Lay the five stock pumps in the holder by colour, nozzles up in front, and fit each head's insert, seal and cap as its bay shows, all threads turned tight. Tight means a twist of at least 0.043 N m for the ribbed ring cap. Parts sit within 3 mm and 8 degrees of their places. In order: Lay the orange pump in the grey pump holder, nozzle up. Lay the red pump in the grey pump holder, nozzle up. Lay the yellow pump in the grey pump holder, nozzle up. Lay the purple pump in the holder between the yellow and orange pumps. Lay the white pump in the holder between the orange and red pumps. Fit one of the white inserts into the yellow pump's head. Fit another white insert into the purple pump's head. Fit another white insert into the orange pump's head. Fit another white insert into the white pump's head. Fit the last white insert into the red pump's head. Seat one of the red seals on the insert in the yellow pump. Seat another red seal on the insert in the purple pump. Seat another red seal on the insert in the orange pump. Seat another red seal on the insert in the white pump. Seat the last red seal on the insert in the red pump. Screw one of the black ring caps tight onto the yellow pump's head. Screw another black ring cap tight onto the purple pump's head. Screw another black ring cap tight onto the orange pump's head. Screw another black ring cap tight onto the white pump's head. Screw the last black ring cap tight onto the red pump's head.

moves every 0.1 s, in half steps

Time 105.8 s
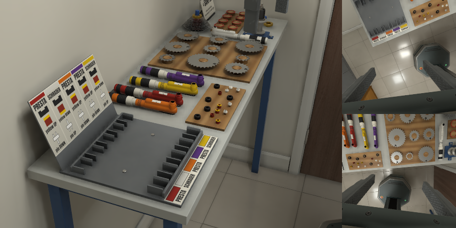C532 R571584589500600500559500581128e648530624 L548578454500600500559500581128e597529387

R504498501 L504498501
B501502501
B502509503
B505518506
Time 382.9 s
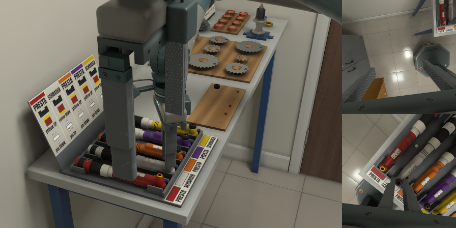C532 R501664454500600500479500598019e532575530 L495578354500600500539500592128e558529300

R502498502500546500500e500494498
R502498502500592500500
R502498500500628500500
R504498501500644500500e500482492
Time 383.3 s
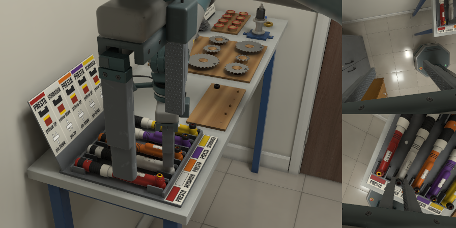C532 R501664454500600500507500600019e532574529 L495578354500600500539500592128e558529300

R504498501500650502500
R504498501500652502500
R504498501500654502500
R502498500498654500500
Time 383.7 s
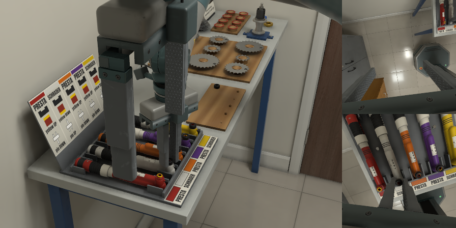C532 R501664454500600500584500555019e532571529 L495578354500600500539500592128e558529300

R502498500498654500500
R502498500500654500500e500480490
R502498500500654500500
R502498500500654500500
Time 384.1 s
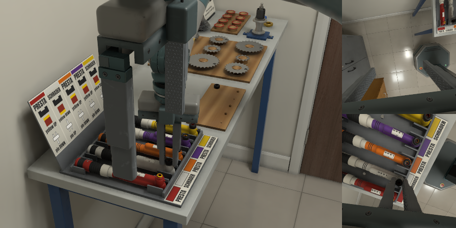C532 R501664454500600500597500475019e533568528 L495578354500600500539500592128e558529300

R502498500500654500500
R504498501500654500500e501476486
R504498501500654500500
R504498503500654500500
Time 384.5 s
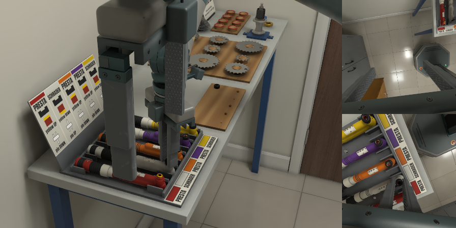C532 R501664454500600500555500416019e533565526 L495578354500600500539500592128e558529300

R502498500500654500500
R502498502500654500500
R502498502500654500500e502468478
R502498502500648500500
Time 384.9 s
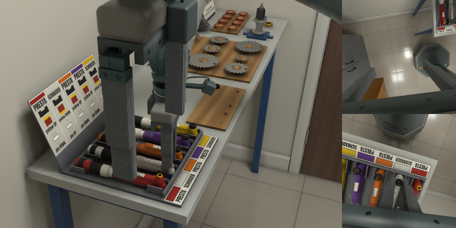C532 R501664454500600500465500406019e533560524 L495578354500600500539500592128e558529300

R502498500500608500500
R502498500500562500510
R502498500500526500506
hold
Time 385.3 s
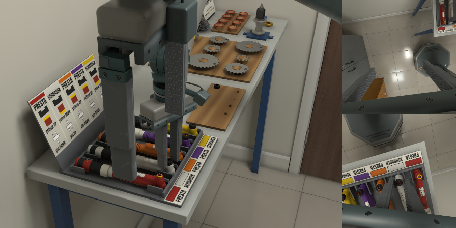C532 R501664454500600500426500432025e534557522 L495578354500600500539500592128e558529300

hold
hold
hold
R504498501500454500500
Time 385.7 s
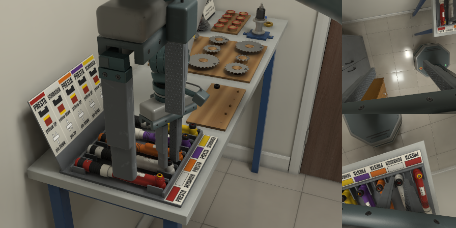C532 R501664454500600500426500433025e534557522 L495578354500600500539500592128e558529300

R504498501500406500500
R504498501500368500500
R502498502500354502500
R504498503500350502500
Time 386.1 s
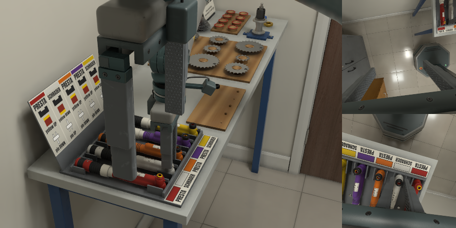C532 R501664454500600500484500401025e533561524 L495578354500600500539500592128e558529300

R502498500500348502500
R504498501500346500500e497526507
R502498500500346500500
R502498500500346500500
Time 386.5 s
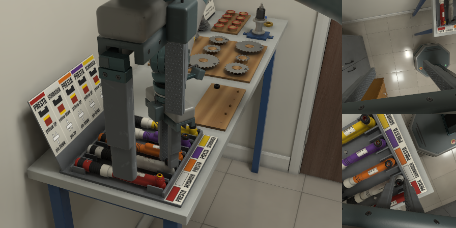C532 R501664454500600500562500422025e533565526 L495578354500600500539500592128e558529300

R502498500500346500500
R502498502500346500500
R502498502500346500500
R504498501500346500500e499520506
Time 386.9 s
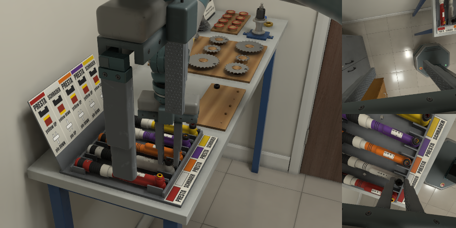C532 R501664454500600500600500494025e533569528 L495578354500600500539500592128e558529300

R504498501500346502500
R504498501500346502500
R502498502500346500500
R502500502500346500500e498518502
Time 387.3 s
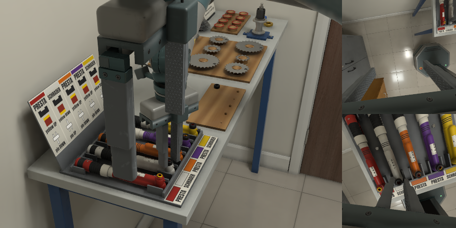C532 R501664454500600500571500570025e533572529 L495578354500600500539500592128e558529300

R502498502500346500500
R502498500500346500500
R502498500500354500500
R502500500500392500500
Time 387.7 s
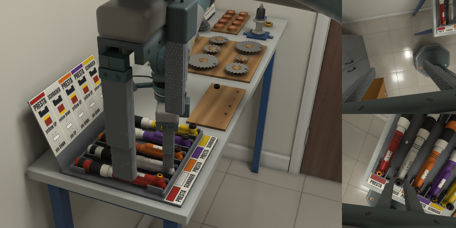C532 R501664454500600500498500600025e532575530 L495578354500600500539500592128e558529300

hold
R504498501
hold
hold
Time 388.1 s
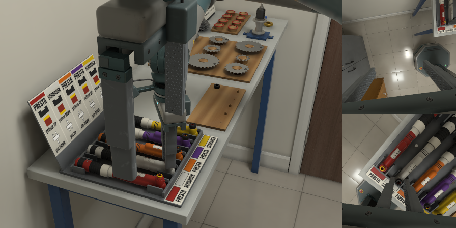C532 R501664454500600500480500598025e532576530 L495578354500600500539500592128e558529300

R502498500500498502495
hold
R502498502500500500495
R502498502500500500500
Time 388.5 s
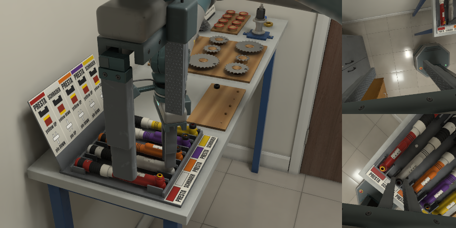C532 R501664454500600500479500598019e532576530 L495578354500600500539500592128e558529300

R502498502500508500500
R502498500500544500495
R504498501500586500500e498488489
R504498501500618500500
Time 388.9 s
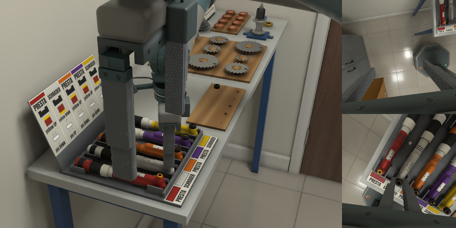C532 R501664454500600500506500600019e532575530 L495578354500600500539500592128e558529300

R504498501500634500500
R504498501500640500500
R504498501500642500500
R502498500500644500500
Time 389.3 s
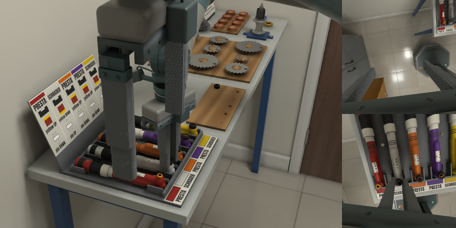C532 R501664454500600500572500569019e532573529 L495578354500600500539500592128e558529300

R502498500500644500500e500484492
R502498500500644500500
R502498500500644500500
R504498501500644500500
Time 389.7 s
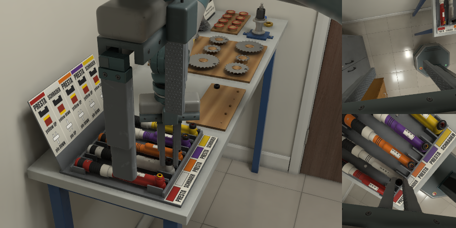C532 R501664454500600500600500498019e532570528 L495578354500600500539500592128e558529300

R504498501500642502500
R502498500500642502500e501480492
R502498500500644500500
R502498500498644500500
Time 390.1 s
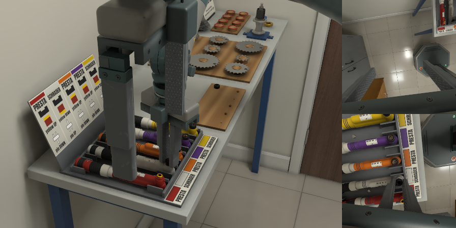C532 R501664453500600500569500428019e533567527 L495578354500600500539500592128e558529300

R502498500498644500500e501476486
R502498502500644500500
R504498503500644500500
R504498503500644500500
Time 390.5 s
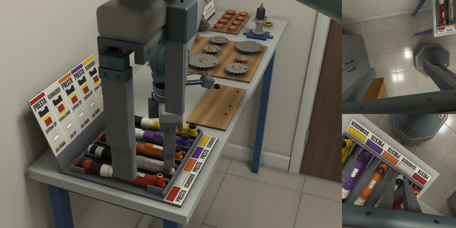C532 R501664454500600500499500400019e533563525 L495578354500600500539500592128e558529300

R502498500500644500500
R502498500500644500500
R502498502500636500500
R502498502500600500500
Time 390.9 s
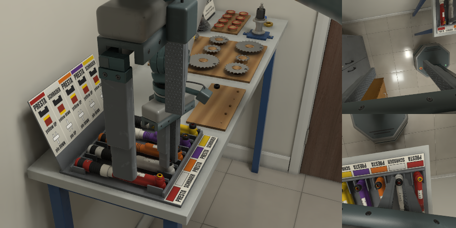C532 R501664454500600500431500428020e533559523 L495578354500600500539500592128e558529300

R504498503500558500500
R504498501500526500505
hold
hold
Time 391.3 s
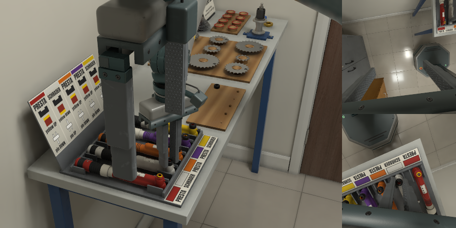C532 R501664454500600500419500441019e534558522 L495578354500600500539500592128e558529300

hold
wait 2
R502498502500500500510
R502498502500500500508
hold
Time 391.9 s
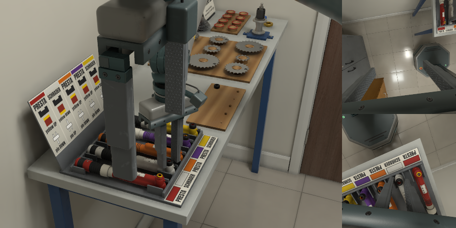C532 R501664454500600500419500441027e534558522 L495578354500600500539500592128e558529300

hold
R504490501
R504478501
R505468507500496500500
R507466516500492500500
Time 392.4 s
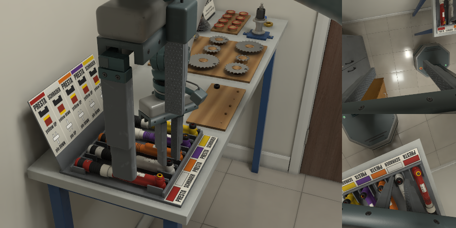C532 R501662454500600500419500441027e534556523 L495578354500600500539500592128e558529300

R513472527500484500500
R516480536500480500500
R519488548500472500500
R525492562500462500500e522490555
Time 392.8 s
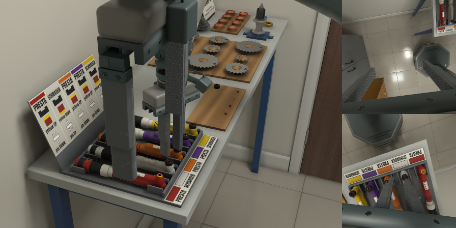C532 R503659459500600500426500433027e536554528 L495578354500600500539500592128e558529300

R533496584500450500500e531494575
R540496609500436500500
R549498627500424500500
R553498640500416500500
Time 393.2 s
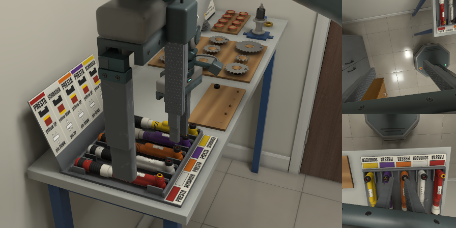C532 R508658474500600500450500413027e543553542 L495578354500600500539500592128e558529300

R555500643500414500500
R555500643502412500500e583510623
R555498643502412500500e590510617
R555498643502412500500e597512612
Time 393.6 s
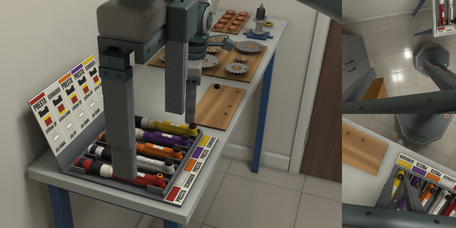C532 R516658496499600500495500400027e556555563 L495578354500600500539500592128e558529300

R555498643500414500500e608512610
R556500645500414498500
R556500645500414498500
R556500645502412500500
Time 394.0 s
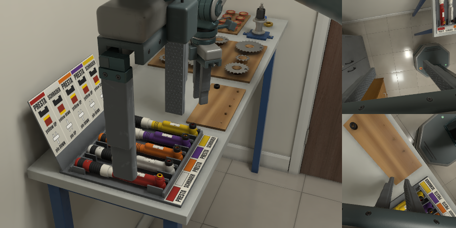C532 R524658519500600499541499409027e573557580 L495578354500600500539500592128e558529300

R555498643502412500500e623522580
R555498643502412500500e625520570
R553500638502414500500e621520559
R552502634500418500500
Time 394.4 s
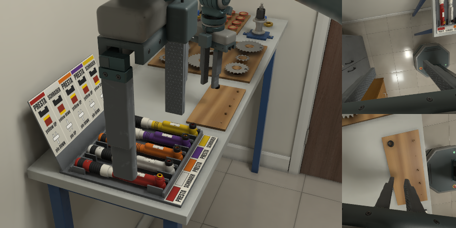C532 R532658541499600499578500438027e594561593 L495578354500600500539500592128e558529300

R548508623500424500500
R542520612502432498500
R532534587502446500500
R524548557502464498500
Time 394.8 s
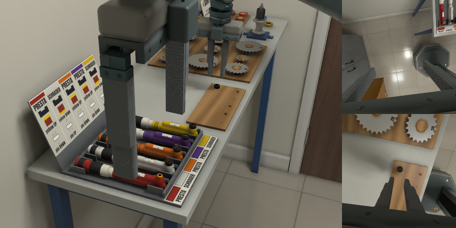C532 R539661559500600499596500472027e609566599 L495578354500600500539500592128e558529300

R514546531502480500500
R508532514
hold
R502504500500498500500
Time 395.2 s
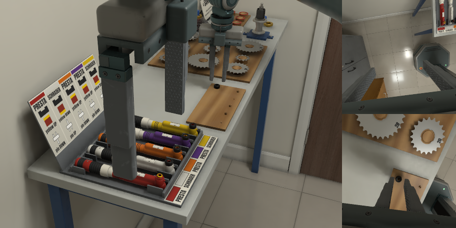C532 R540667563500600500598500480027e611570600 L495578354500600500539500592128e558529300

hold
hold
hold
R500510500500516500500
R500520498500532500500
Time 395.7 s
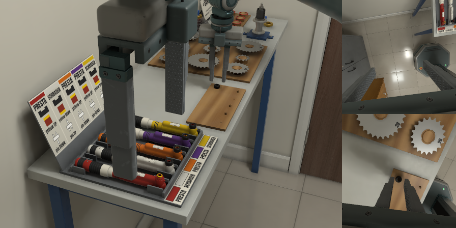C532 R540667563500600500598500479027e611570600 L495578354500600500539500592128e558529300

R500528498500542500500
R500528500500540500500
R502522500500528500500
R502516500
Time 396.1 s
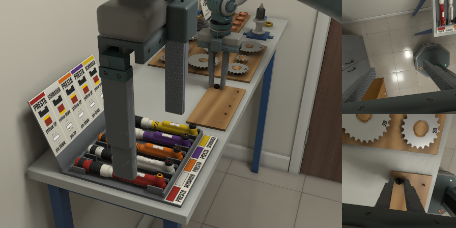C532 R540672563500600500591500459027e610572600 L495578354500600500539500592128e558529300

hold
R502504500500502500494
hold
R502500500500500500494
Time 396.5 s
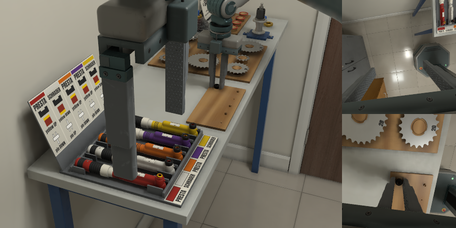C532 R540673563500600500590500457021e609573600 L495578354500600500539500592128e558529300

hold
R502498498500500500494
hold
R502496500
R502484500
R502468500
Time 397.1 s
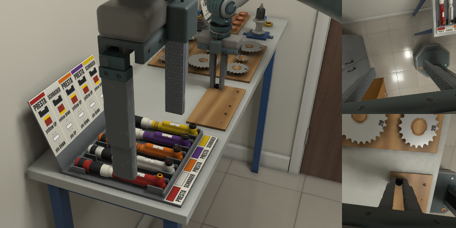C532 R540673563500600500590500457019e609572600 L495578354500600500539500592128e558529300

R501438496500498502500
R498412487500494500500
R487398459500476500500
R477400428500458500500e455442477
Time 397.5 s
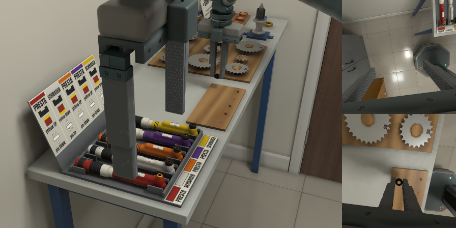C532 R539661562500600500592500460019e611568600 L495578354500600500539500592128e558529300

R465426396500438500500
R456452376500424500500
R453478361500416500500
R450490356500414500500e371480441
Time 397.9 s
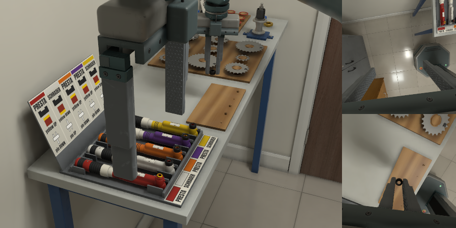C532 R533652544500600500600500496019e597561594 L495578354500600500539500592128e558529300

R450496352500414500500e366484432
R452498353498412500500e370488425
R450498352498412500500e373494419
R450500354498412502500e378498412
